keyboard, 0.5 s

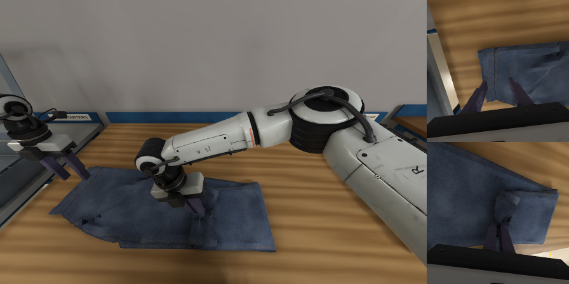R -46 459 202, 29 96 -2, 96 -29 -5, 8. L -482 409 304, 0 100 -1, 100 0 0, 61. Base. Head 0 40. Camera 504, 0 64 77, 100 0 0

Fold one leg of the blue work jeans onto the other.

R> a2 f1 z22
